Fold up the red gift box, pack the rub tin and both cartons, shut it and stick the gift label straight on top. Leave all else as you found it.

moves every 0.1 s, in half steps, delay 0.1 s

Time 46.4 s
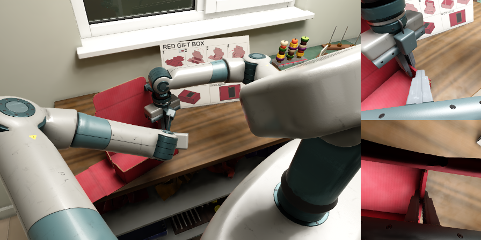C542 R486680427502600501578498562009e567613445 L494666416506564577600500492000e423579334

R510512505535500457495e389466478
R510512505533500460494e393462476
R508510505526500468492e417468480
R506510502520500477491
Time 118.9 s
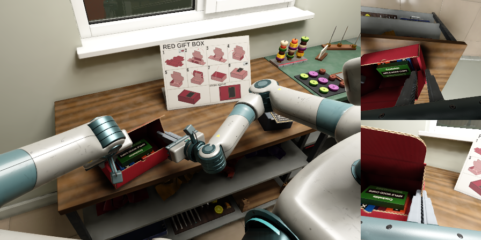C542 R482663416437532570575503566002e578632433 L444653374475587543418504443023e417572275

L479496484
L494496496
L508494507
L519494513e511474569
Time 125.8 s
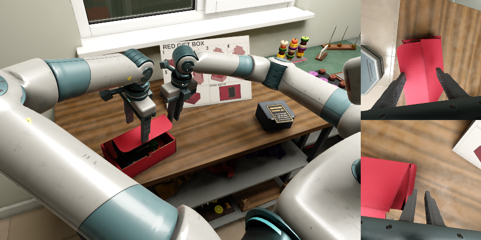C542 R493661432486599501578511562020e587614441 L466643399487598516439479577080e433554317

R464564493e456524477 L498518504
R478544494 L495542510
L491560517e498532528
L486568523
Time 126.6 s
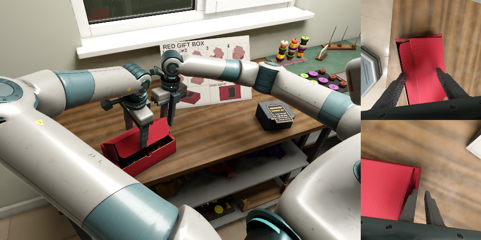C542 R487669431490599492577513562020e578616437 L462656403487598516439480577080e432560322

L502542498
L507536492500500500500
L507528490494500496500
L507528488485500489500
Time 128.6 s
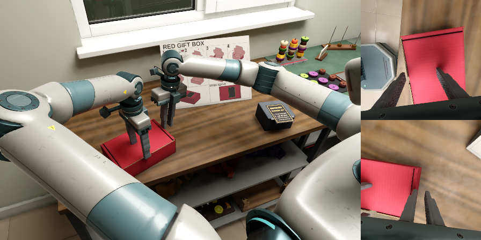C542 R487669431490599492577513562020e578616437 L466668399503600496438505578080e432571328

hold
R502502500 L503500492
R510464507 L495466486
R517426513 L488432479
R517420513 L487428481
hold
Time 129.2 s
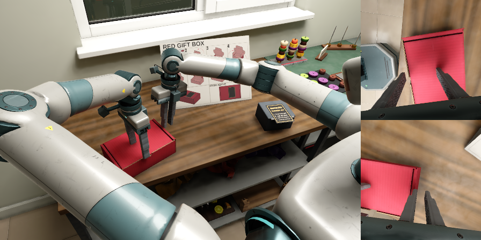C542 R488666432490599492578513562020e578615437 L465665398504600495438506578080e432570326

hold
hold
L500498500
hold
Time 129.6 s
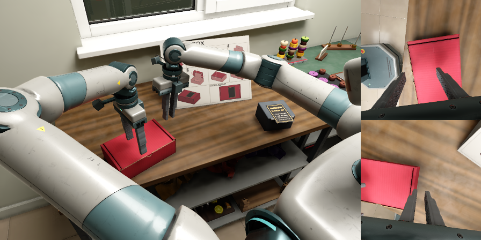C542 R489659433490599493578512562020e579611438 L464659397504600495438507578080e431567324

B499500500
B492504497
B480512491
B466521485
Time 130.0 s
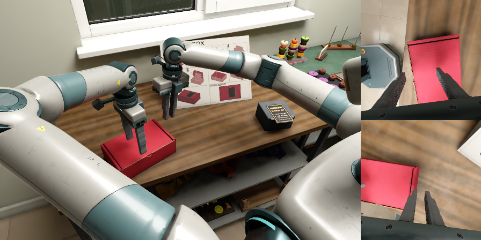C542 R489659433490599493578512562020e579611437 L464659396504600494438507578080e431567323

R503492490 B456527481
B452529480
B454528480
B462523483
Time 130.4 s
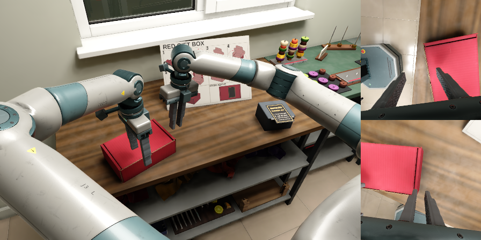C542 R498658417490599493581512558020e587611418 L470658382504600494442507581080e433566311

B474515488
B489507495
hold
hold
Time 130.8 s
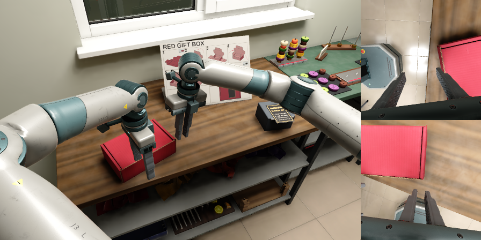C542 R502658406490599494583512555020e592611404 L473658372504600494445507583080e435567304

hold
hold
hold
R502496496
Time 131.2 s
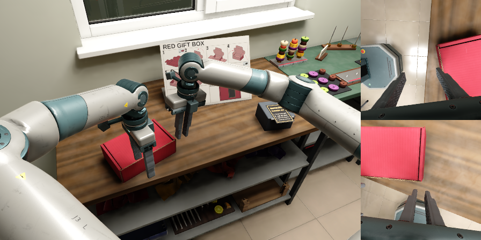C542 R502659408490599493583512555020e592611405 L473659374504600494445507583080e434567304

hold
hold
hold
hold
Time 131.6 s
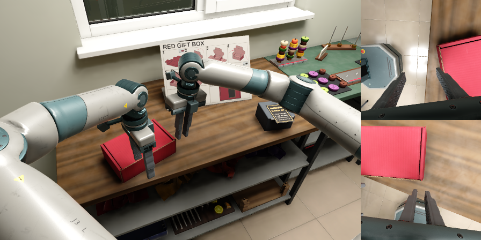C542 R502659408490599494583512555020e592611404 L473659373504600494445507583080e434567303

R537464519504496500510 L495490508500486500460
R575438538510490499500 L487484519502470502460
R623436549524476498500 L480482529502458502466
R653458544538464497500e642452535 L480482533502452502500
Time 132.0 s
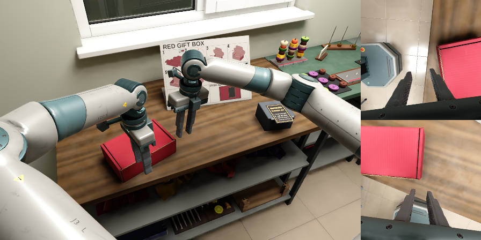C542 R506655410490599495582511556030e595609406 L472658374504600494441507580040e435567304

R670484537548452496500e668454531 L478486532502450502500
R676494533553448494500 L476488532502450502500e513496515
R678500531555446492500 L476490532502448502500
R678498531555444492500 L473488534504448502500
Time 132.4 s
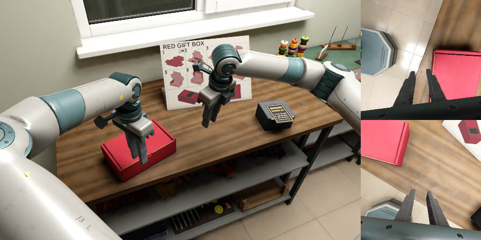C542 R530650416490598516568495573030e619602411 L469656379504600496422506562028e436566305

R676498529555444492500 L473490534504448504500
R674498527555444492500 L474490532502450504500
R672496527555446492500 L475488534502450504500
R670494529555446492500 L474488532502450502500
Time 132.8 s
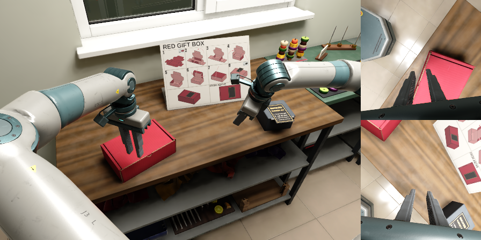C542 R557650422485590541543469585030e650601408 L464654385504600498408504538028e438565307

R664492538557446492500 L474490532504450502500
R657494546557446492500 L474490530504450502500
R651498549557446494500 L474490530504450502500
R649508543555448494500 L474490530502452502500
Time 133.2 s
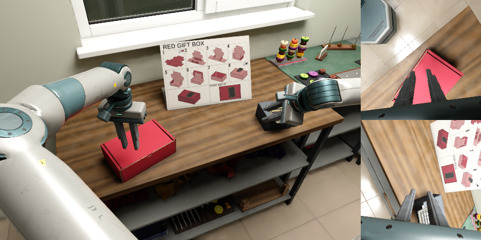C542 R583650427473575560517442580030e685603393 L460653390503600500401503512028e440564309

R645530519551452494500 L474490532502450502500
R637554490542458495500 L472490532502450502500e522498528
R602552476530470496500 L472490532504450502500
R560536476 L470490532504450502500
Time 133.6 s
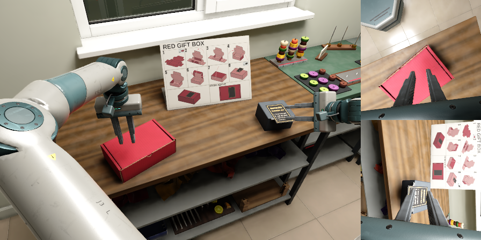C542 R605654433458558570496422563030e715601364 L457652395501600501401502485028e442564312

L472490532504450502500
L472492532502450502500
R502500498 L472492532502448504500
L474490530502450504500
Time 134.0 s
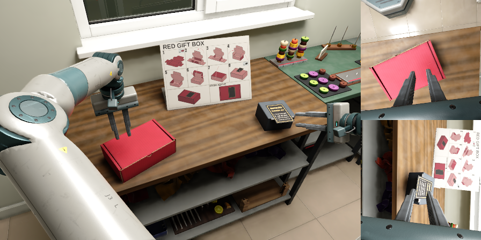C542 R613658430453554570491418556030e721598354 L452650401500600503409501459028e445564316

L480490523502462502500
L487492511502476502500
hold
hold
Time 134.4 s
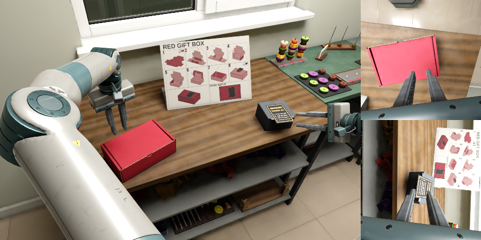C542 R613658430453554570491418557030e721598353 L449649405498600503420500440028e448564319

L498498498
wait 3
R498498498 L498500496
R496498496 L496500496
hold
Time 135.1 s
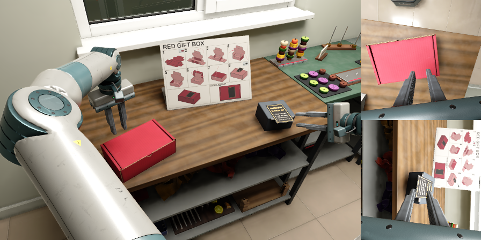C542 R613658430453554570491418557030e721598353 L448649405497600503421500438028e448564319

R496498496 L496500496
hold
hold
hold
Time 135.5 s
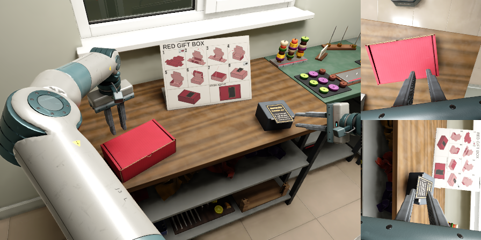C542 R613658430453554570491418557030e721598354 L448649405497600503421500438028e448564319

R492514505
R485528515
R478540524500500498500
R476540532
R475530540500502498500
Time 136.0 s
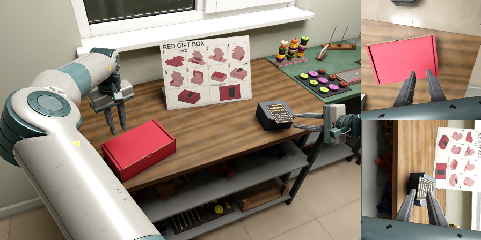C542 R611662432453554570491418557030e719600357 L448649405497600503421500438028e448564319

R477518544
R481506535
hold
hold
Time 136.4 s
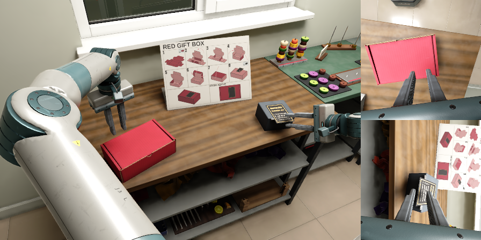C542 R607666438454554571491418557030e715603364 L448649405497600503421500438028e448564319

hold
hold
hold
R500498498500500500470
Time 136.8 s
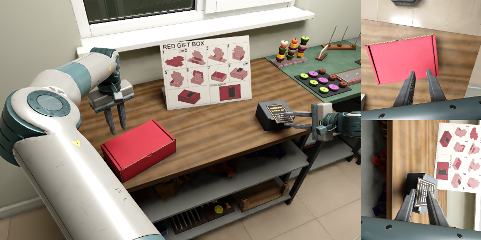C542 R607666439454554571491418557030e714604364 L448649405497600503421500438028e448564319

hold
hold
R500516494
hold
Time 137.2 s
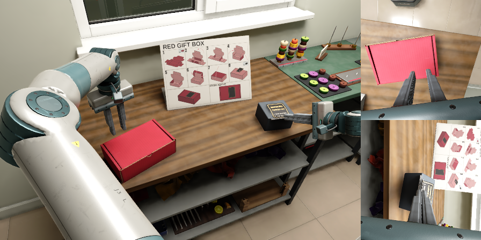C542 R607664440454552572491417555000e714603364 L448649405497600504421500438028e448564319

hold
R501504492
R501480488
R501458484
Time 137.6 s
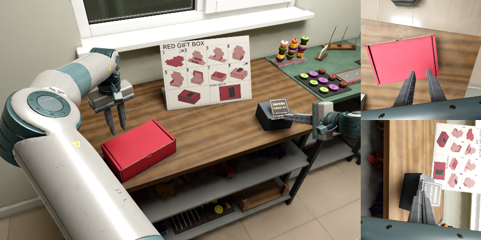C542 R607664440454552572491417554000e714603364 L448649405497600503421500438028e448564319

R502434478
R490414477498498500500
R465396481500496500500
R425406484502492502500
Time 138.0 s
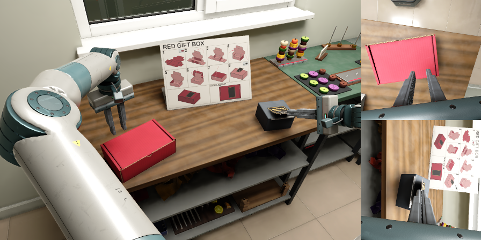C542 R607655437454554571491418557000e716601362 L448649405497600503421500438028e448564319

R379434485504488502500
R345466480508484503500e401530617
R326488473508482503500e384536628
R320494462510480505500e368538623
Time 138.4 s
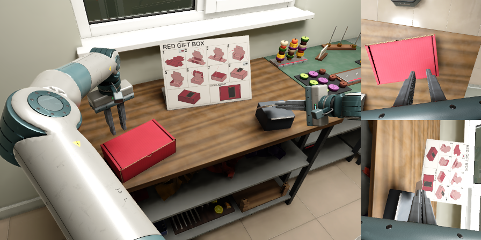C542 R589645435449552569488417554000e709603372 L448649405497600503421500438028e448564319

R321496453510480505500e363542614
R324498441510478505500e352542603
R327498431510478505500
R327498431510478505500
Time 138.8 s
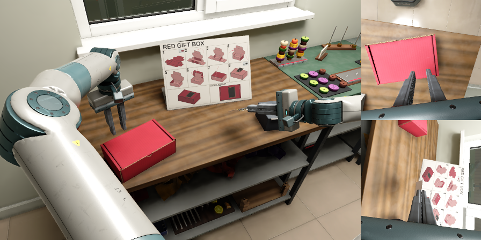C542 R561645429441548565484414549000e688609390 L448649405497600503421500438028e448564319

R326498437510478505500
R324498445510480505500e333538562
R321500453508480505500
R321500455508480505500
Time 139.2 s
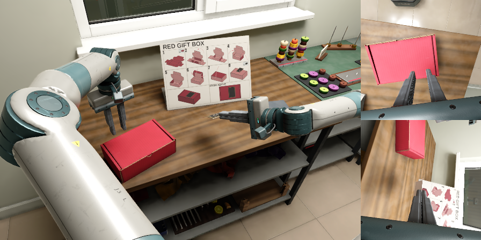C542 R534645420433543560481411542000e664616402 L448649405497600503421500438028e448564319

R321498456508478505500
R321500456510478503500e340520518
R321498456510478505500e341516508
R323502457512480505500e344518498
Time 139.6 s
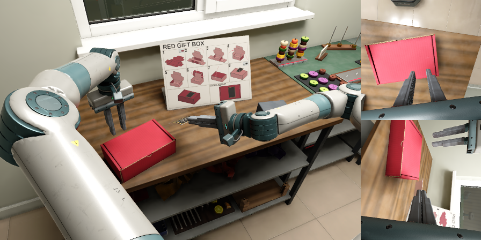C542 R506645414426540554478409536000e638620408 L448649405497600503421500438028e448564319

R325508455512480507500e351530487
R337530454521484514500e364566470
R357562453532490524500e385616449
R395572456534494527500e418632442
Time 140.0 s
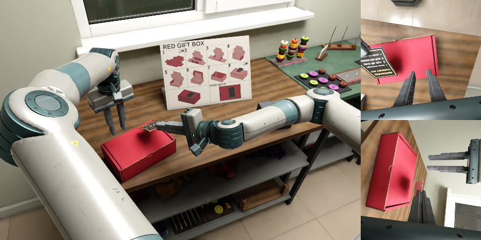C542 R482646408420534549478407529000e614624407 L448649405497600503421500438028e448564319

R440556467
R475528482
R494508494506500504500
hold
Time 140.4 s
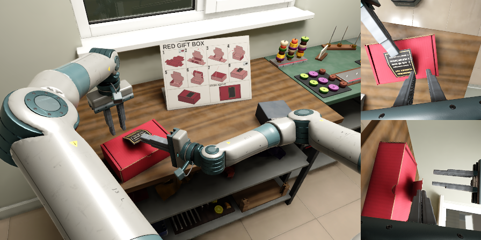C542 R468656403416518551488402514000e604640400 L448649405497600503421500438028e448564319

R502500500502500502500
hold
hold
hold
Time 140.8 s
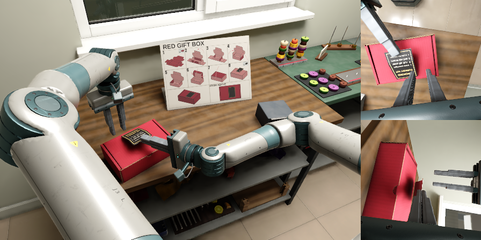C542 R468656403416517551489402513000e604641399 L448649405497600503421500438028e448564319

hold
hold
hold
R504498500
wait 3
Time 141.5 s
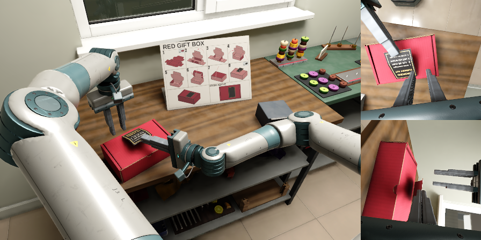C542 R468656403416516551489402513000e604641399 L448649405497600503421500438028e448564319

R502496498
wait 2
R506510496 L511514515
R508524495498500498500 L522528532
R511538493496500496500 L531544546
R511540493494500496500 L534548553
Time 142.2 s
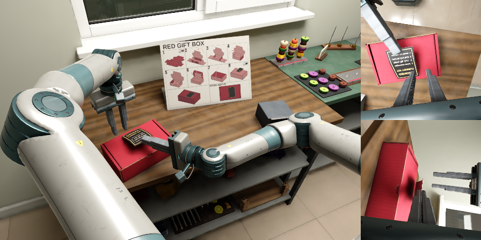C542 R469658403416517551489402514000e605642399 L449652408497600503421500438028e449565321

R509530493 L536550555
L534548551
L525552536
R502500498 L515554519
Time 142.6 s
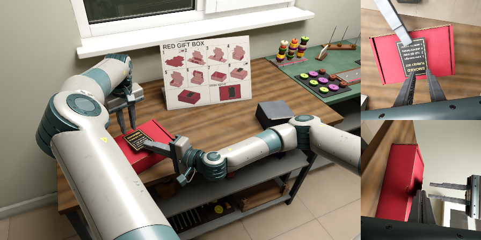C542 R470663402416519551487402516000e605644398 L454660416497600503421500438028e456573329

L506548506
L502538500
L502522498500500498500
L502512498
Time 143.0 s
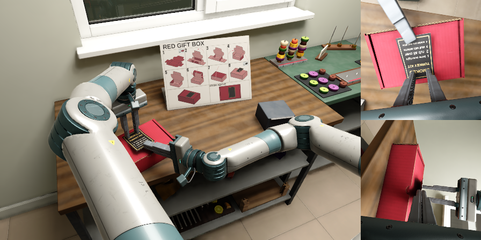C542 R470663402416520551487402516000e606645398 L455667418497600503421500438028e458578332

hold
hold
hold
R506496496500502500512
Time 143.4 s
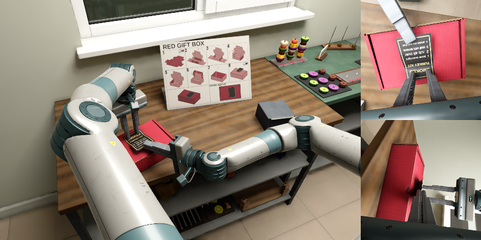C542 R470663402416520551487402516000e606645398 L456668418498600503421500438028e458580333

R517492489
R546494471498500498500e527496508
R572504455494500496500e546502507
R562532446492500493500e536516499
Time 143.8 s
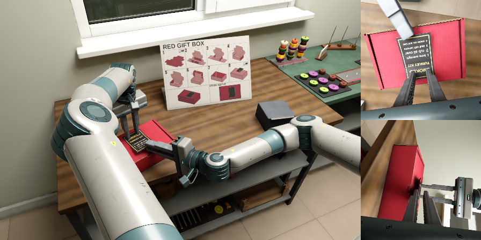C542 R474662400416520551487402517012e607645398 L456668418498600503421500438028e458580333

R532556450490500493500e511528487
R491556465492500493500e481528483
R465538483 L502504496
R466518495 L513504483
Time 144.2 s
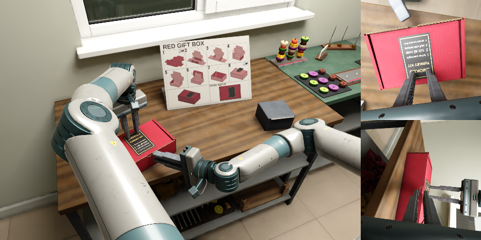C542 R478669393417525550483404521012e610648398 L456668418498600503421500438028e458580333

R478506498 L524506470
L535506455e468484470
L542506449e468484470
L542506445e470486472
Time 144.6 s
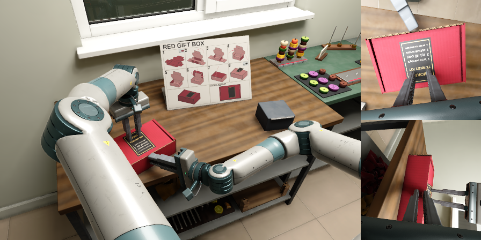C542 R475671392417526550483404521012e606649396 L458668415497600504421500439028e456577330

R498498502 L540506447
L542506447
L542506447
L544506447
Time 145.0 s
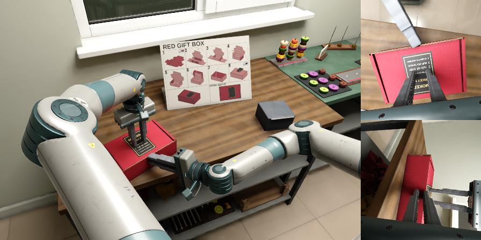C542 R475671392417526550483404521012e606649396 L464668407497600504421500439028e451573325

L542506449
L531504460
L520504475500498500500
hold
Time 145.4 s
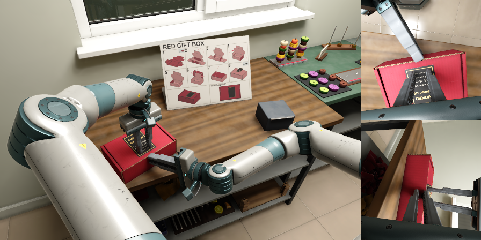C542 R475671392417526550483404521012e606649396 L469668401497600503421500439028e449570322

hold
hold
hold
R500500500500500500540 L488464495500500498532
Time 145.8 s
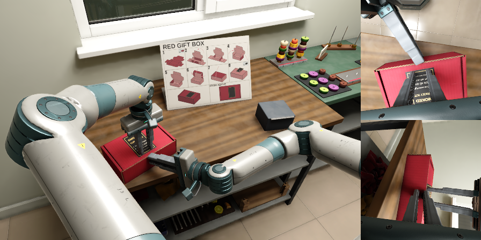C542 R475671392417526550483404521012e606649396 L470669400497600503421500438028e449569322

R504496502498500500540 L472428496
R525480508494500498536 L442400496
R553458514490500493500 L420396492
R575442520489500489500 L403408487
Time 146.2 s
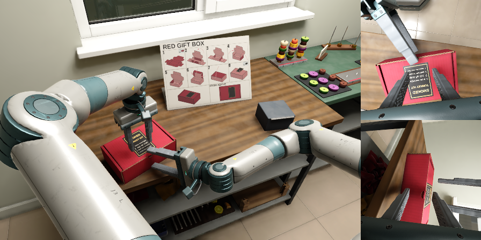C542 R476670393418527550482404523060e607648397 L465659399498600503421501438060e447566319

R584434524487500489500e569420545 L391416484
R586434525485500487500 L384430475
R583436522485500489500 L380440463e471488458
R561452515 L377452453e467494453
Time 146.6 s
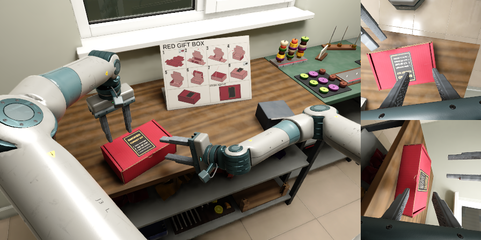C542 R489660397420536547476408530060e617638403 L448647397498600503421501438060e442562312

R536472507 L383460449
R516488501498500498500 L415472460
L450484474
R502498500
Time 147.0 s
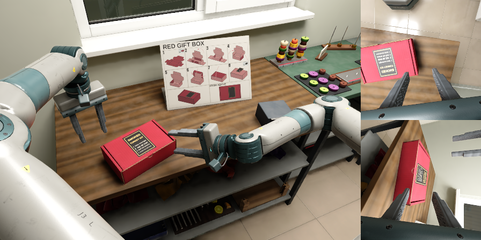C542 R495656398420540546474409533060e624630406 L431641390499600504421501438060e437561304

L496496496
hold
hold
hold
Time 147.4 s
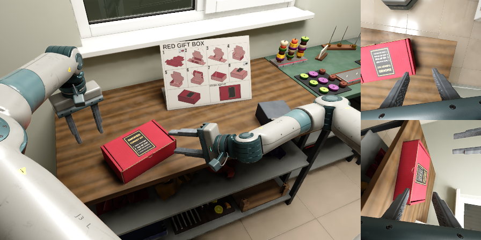C542 R495656399421540546474409533060e624630406 L430640390498600503421501438060e436561302

hold
L504498498
L506498500
hold
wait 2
